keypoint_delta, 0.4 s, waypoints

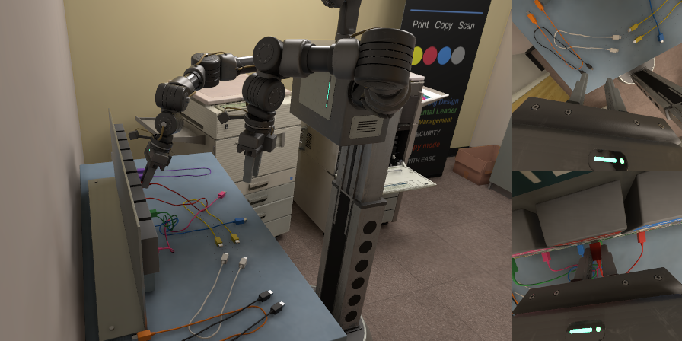R -314 607 1152, -37 92 -16, -38 1 93, 17. L 14 438 903, -8 100 3, 38 0 92, 32. Base. Camera 789, 3 43 90, 100 -6 0

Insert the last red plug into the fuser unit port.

R490502497488497514501496483 L498501499500500501500500501 B500500500
